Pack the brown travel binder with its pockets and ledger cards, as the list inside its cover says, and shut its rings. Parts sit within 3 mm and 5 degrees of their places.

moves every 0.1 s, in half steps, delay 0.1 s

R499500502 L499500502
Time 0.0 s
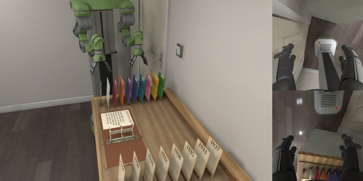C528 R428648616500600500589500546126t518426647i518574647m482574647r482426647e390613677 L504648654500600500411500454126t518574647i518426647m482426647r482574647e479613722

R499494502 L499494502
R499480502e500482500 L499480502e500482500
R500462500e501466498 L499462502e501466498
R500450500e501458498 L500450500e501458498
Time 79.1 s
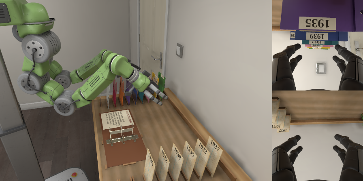C528 R526611451572567519475500597093t518445647i518555646m482555646r482445647e420616443 L506627553581555522474500597094t518555647i518445647m482446647r482554647e386626530

R511506469499500502500 L494470508
R518512449 L488454521
R514518430499500502500 L479444541
R500524418499500504500 L467442562
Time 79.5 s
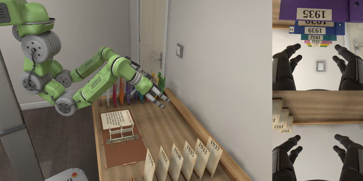C528 R529612445571568518475500597093t518445647i518555646m482555646r482445647e423616442 L505621555581554522474500596094t518555647i518445647m482445647r482554647e388625531

R484526414499502504500 L451448578501500503500
R469526411498502503500 L440454585498500506500
R458526413497502505500 L431464584495500514500
R451528416497502505500 L421476577494500523500
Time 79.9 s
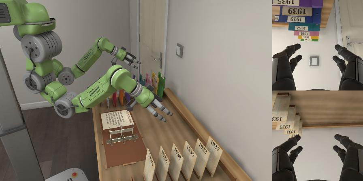C528 R527618427569570518475500597093t518445647i518555646m482555646r482445647e423616438 L497611570580556522474500597094t518555647i518445647m482445647r482554647e388623538

R451528418499502504500 L411488570492500529500
R459528419499502504500 L406496567492500533500
R471528415 L404498566492500536500
R489528413e505498486 L404498566491500538500e509468554
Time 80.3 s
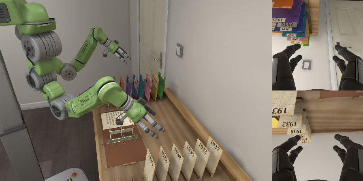C528 R518624409567572517476499597093t518445647i518555646m482555646r482445647e420617435 L479608585568571518474500597094t518555647i518445647m482445647r482554647e388618547

R504526413499500502500e528500463 L407498562490500537500
R513522417e536502454 L413496560490500532500e500472529
R516516431 L428498548492500529500
R508514452 L449498536495500521500
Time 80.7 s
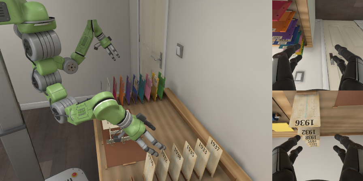C528 R518630391566573517476499597093t518445647i518555646m482555646r482445647e424617428 L459608598550586513475500597094t518555647i518445647m482445647r482554647e388612557

R502504475 L468500519497500512500
R498500492 L483500508498500506500
L493500503
hold
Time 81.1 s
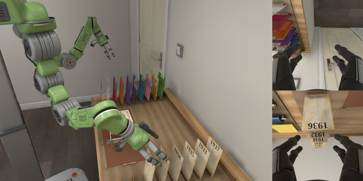C528 R519632384566573517476499597093t518445647i518555646m482555646r482445647e427616424 L452608602541591510475500597094t518555647i518445647m482445647r482554647e385605559

hold
hold
hold
R498498499
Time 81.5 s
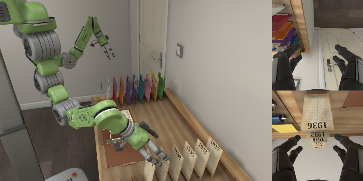C528 R520632385566573517476500597093t518445647i518555646m482555646r482445647e427616424 L452608602541591510475500597094t518555647i518445647m482445647r482554647e385604559

R500498500
hold
hold
hold
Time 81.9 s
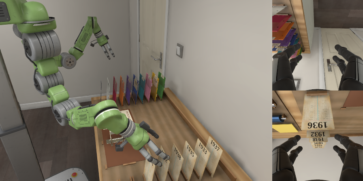C528 R520632385566573517476500597093t518445647i518555646m482555646r482445647e427616424 L452608602541591510475500597094t518555647i518445647m482445647r482554647e385604558

R496504499499502497500t500502500i500497501m500497501r500502500
R496512499t500504500i500494501m500494501r500505500
R493526500501502496500t500501500i500498500m500498500r500501500
R493532500502500494500t500503500i500496500m500496500r500503500
R493536500502500494500t500499500i500502500m500502500r500499500
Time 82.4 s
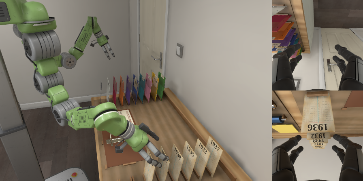C528 R520635385568572516477500597087t518448647i518551647m482551647r482448647e426618425 L452608602541591510475500597094t518555647i518445647m482445647r482554647e385604558

R496532499501500496500i500502500m500502500
R496524499
R494516501
hold
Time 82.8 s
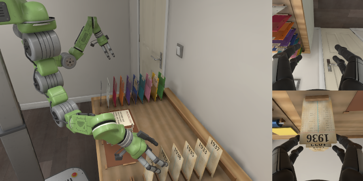C528 R519642385570570517477500597089t518447647i518552647m482552647r482448647e423620427 L452608602541591510475500597094t518555647i518445647m482445647r482554647e385604558

hold
hold
Rt500506500i500495500m500495500r500505500
Ri500490500m500490500r500510500
Ri500496500m500496500r500504500
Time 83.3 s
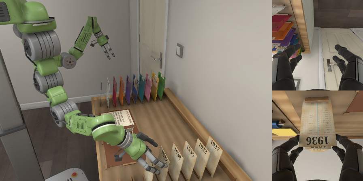C528 R519643385570570516477500597087t518448647i518552647m482551647r482448647e423621427 L452608602541591510475500597094t518555647i518445647m482445647r482554647e385604558

Ri500496500m500495500r500505500
Ri500497500r500503500
Rt500502500
Rt500499500i500499500m500499500r500501500
Rt500501500i500498500m500498500r500502500
R498494499t500502500i500497500m500497500r500503500
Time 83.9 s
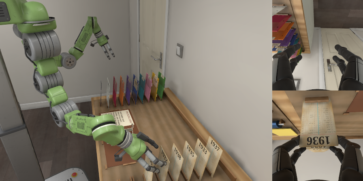C528 R519643385570570516477500597076t518452647i518545647m482543647r482457647e423621427 L452608602541591510475500597094t518555647i518445647m482445647r482554647e385604558

R498488499
R498474506i500497500m500498500
R499460516t500502500
R494448537
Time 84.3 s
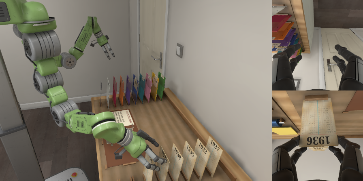C528 R519639385570570516477500597075t518453647i518544647m482541647r482459647e423620427 L452608602541591510475500597094t518555647i518445647m482445647r482554647e385604558

R487444561
R481444581
R479444595
R486448599
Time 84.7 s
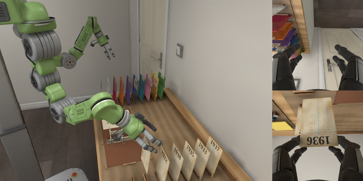C528 R517628399570570516478501597075t518453647i518544647m482541647r482459647e420619432 L452608602540591510475500597094t518555647i518445647m482445647r482554647e385604558

R500452599
R523460593501498498500
R545468591502498497500
R557474590502500497500
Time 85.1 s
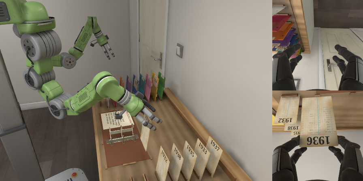C528 R519619419570569516477501597075t518453647i518544647m482541647r482459647e417618438 L451608603541591510475500597094t518555647i518445647m482445647r482554647e385604558

R561474592502500497500
R551474595
R538474601501498496500
R527474606
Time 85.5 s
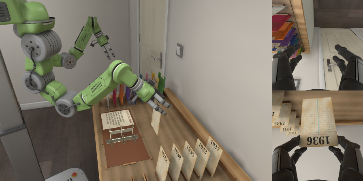C528 R531614439571568516478500597075t518453647i518544647m482541647r482459647e424616440 L452608602540591510475500597094t518555647i518445647m482445647r482554647e385604558

R519474610501500496500
R517472611503500495500
R517474611
R520474608502498497500
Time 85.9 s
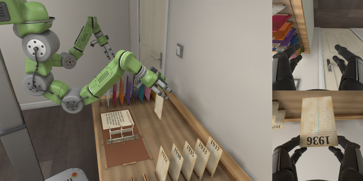C528 R536609462573566517478500597075t518453647i518544647m482541647r482459647e428615445 L452608603541591510475500597094t518555647i518445647m482445647r482554647e385604558

R522472610501498496500
R524472611501500496500
R521472611502500497500
R519472610502500497500
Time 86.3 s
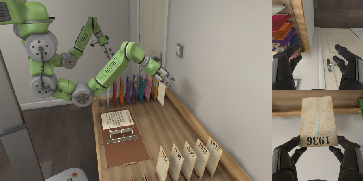C528 R541604485575564517478501597075t518453647i518544647m482541647r482459647e436611453 L452608602541591510475500597094t518555647i518445647m482445647r482554647e385604558

R520470608501498496500
R522470610501498496500
R522472610503500495500
R522472610503500495500
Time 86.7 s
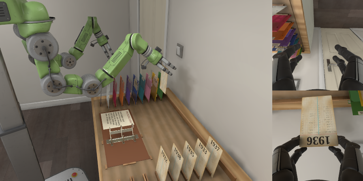C528 R546598508576562517477501597075t518453647i518544647m482541647r482459647e443605465 L452608603541591510475500597094t518555647i518445647m482445647r482554647e385604558

R520472608
R518474609501498496500
R510478609
R501486609
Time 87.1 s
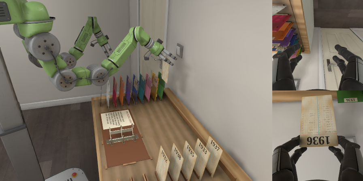C528 R551593532578560518477501597075t518453647i518544647m482541647r482459647e450597478 L452608603541591510475500597094t518555647i518445647m482445647r482554647e385604558

R489494609
R480510600501500498500
R479524585
R485540560
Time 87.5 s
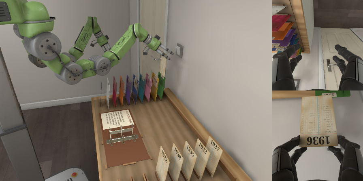C528 R549593554578560517478501597075t518453647i518544647m482541647r482459647e451588491 L452608603541591510475500597094t518555647i518445647m482445647r482554647e385604558

R494554534
R500562514
R504560505
R506550499
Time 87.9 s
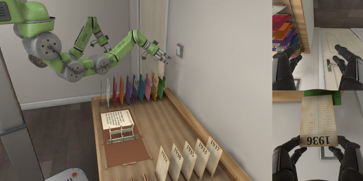C528 R548604562578560518478501597075t518453647i518544647m482541647r482459647e450589495 L452608603541591510475500597094t518555647i518445647m482445647r482554647e385604558

R504532498
R501516496
R499504497
hold
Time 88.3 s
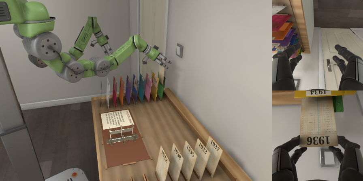C528 R549611562578560518477500597075t518453647i518544647m482541647r482459647e450592494 L452608603541591510475500597094t518555647i518445647m482445647r482554647e385604558

hold
hold
hold
hold
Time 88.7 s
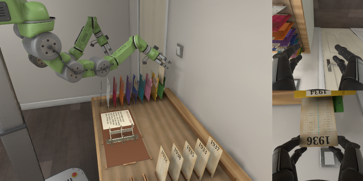C528 R549611562578559518477500597075t518453647i518544647m482541647r482459647e450592494 L452608603541591510475500597094t518555647i518445647m482445647r482554647e385604558

R499498494
hold
hold
hold
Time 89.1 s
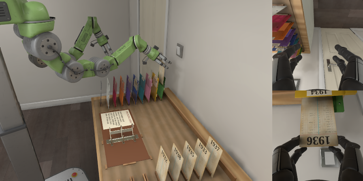C528 R549611561578559518477500597075t518453647i518544647m482541647r482459647e450592494 L452608603541591510475500597094t518555647i518445647m482445647r482554647e385604558

R501500498501500498500
R503502499
R506504502502500497500
R509506504503500495500
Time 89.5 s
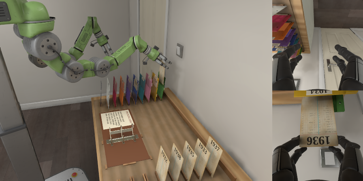C528 R550611562579559518477500597075t518453647i518544647m482541647r482459647e450592494 L452608603541591510475500597094t518555647i518445647m482445647r482554647e385604558

R509512504503500495500
R507516505503500495500
R502524501
R497530501
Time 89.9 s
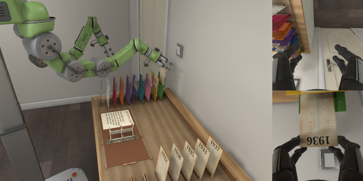C528 R552614563581556519478499597075t518453647i518544647m482541647r482459647e450593494 L452608603541591510475500597094t518555647i518445647m482445647r482554647e385604558

R497536498
R497538498
R497538498
R498534499
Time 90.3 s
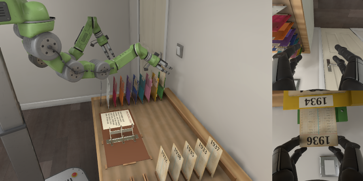C528 R552622563581556519477499597075t518453647i518544647m482541647r482459647e450595494 L452608603541591510475500597094t518555647i518445647m482445647r482554647e385604558

R499526497
R499514497
hold
hold
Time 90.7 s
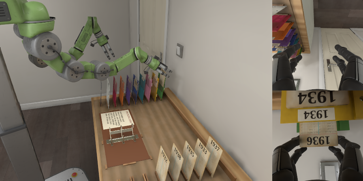C528 R552627564581556519477499597075t518453647i518544647m482541647r482459647e449597493 L452608603541591510475500597094t518555647i518445647m482445647r482554647e385604558

hold
Rt500501500i500499500
Rt499500500i500500501
Rt500499500i500501500m500501500r500499500
Rt500498500i500502500m500502500r500498500
Rt500497500i500502500m500503500r500497500
Rt500497500i500503500m500504500r500496500
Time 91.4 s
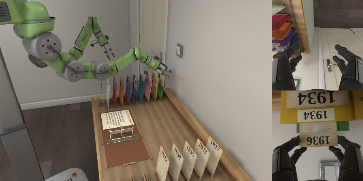C528 R552627564581556519477499597078t518451647i518546647m482542647r482458647e449597493 L452608603541591510475500597094t518555647i518445647m482445647r482554647e385604558

Rt500492500i500508500m500512500r500488500
Rt500494500i500508500m500512500r500488500
Rt500497500
hold
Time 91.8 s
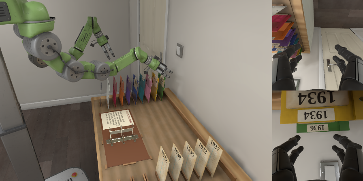C528 R552627564581556519477499597093t518444647i518553647m482553647r482447647e449597493 L452608603541591510475500597094t518555647i518445647m482445647r482554647e385604558

hold
hold
R499494494
R500486493
R502476482
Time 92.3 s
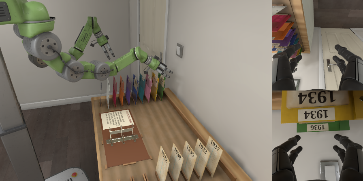C528 R552627563581556519477499597093t518445647i518554647m482555647r482445647e449597493 L452608603541591510475500597094t518555647i518445647m482445647r482554647e385604558

R506466466
R513464439e501518470
R519466416e500526457
R520474400e499530448
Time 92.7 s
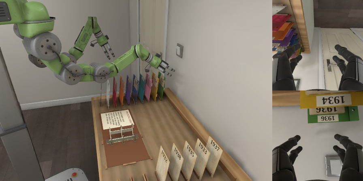C528 R554620555581556520477499597093t518445647i518554647m482555647r482445647e449599489 L452608603541591510475500597094t518555647i518445647m482445647r482554647e385604558

R517478393e497530447
R505488390499502502500
R492494391
R483500389498500503500
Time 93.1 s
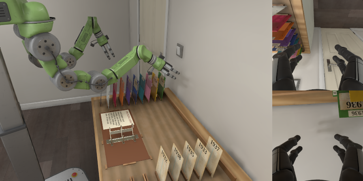C528 R556617533580556519478499597093t518445647i518554647m482555647r482445647e448605478 L452608603541591510475500597094t518555647i518445647m482445647r482554647e385604558

R478504390499500504500
R473506390499502504500
R473508390499502504500
R473508390498500503500
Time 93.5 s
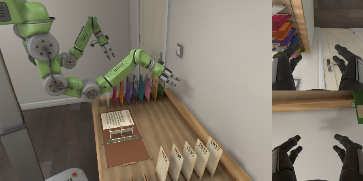C528 R551618510579558519478498597093t518445647i518554647m482555647r482445647e441612465 L452608603541591510475500597094t518555647i518445647m482445647r482554647e385604558

R475508391497500505500
R473508390
R473508390499500504500
R473508390499500504500
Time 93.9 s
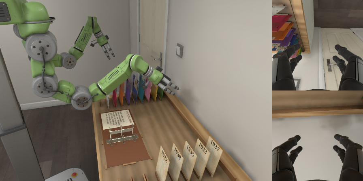C528 R546619487577561519477499597093t518445647i518554647m482555647r482445647e434616454 L452608603541591510475500597094t518555647i518445647m482445647r482554647e385604558

R473506390498502506500
R473506390
R472506392497500505500
R472506392
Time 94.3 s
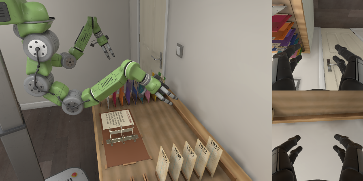C528 R541621464575563518477499597093t518445647i518554647m482555647r482445647e427618447 L452608602541591510475500597094t518555647i518445647m482445647r482554647e385604558

R473508390499500504500
R473508390498502506500
R472506392
R472506392498500503500
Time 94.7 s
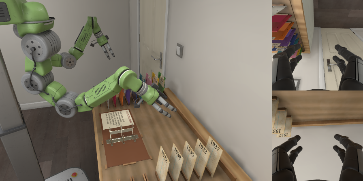C528 R535623442573566518477499597093t518445647i518554647m482555647r482445647e423618442 L452608602541591510475500597094t518555647i518445647m482445647r482554647e385604558

R473508390498500503500
R475508391498500506500
R478508393
R488512393498502503500
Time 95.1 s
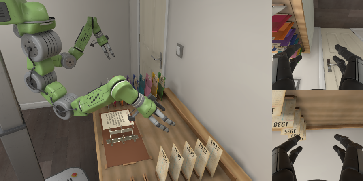C528 R530625419571568518476499597093t518445647i518554647m482555647r482445647e423617437 L452608602541591510475500597094t518555647i518445647m482445647r482554647e385604558

R500518393
R510522400
R515522406
R516518424
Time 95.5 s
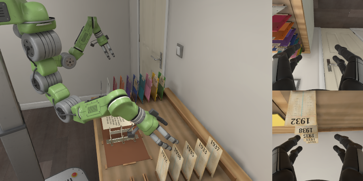C528 R531629397570569517477499597093t518445647i518554647m482555647r482445647e428616429 L452608602541591510475500597094t518555647i518445647m482445647r482554647e385604558

R511512449
R505506472
hold
hold
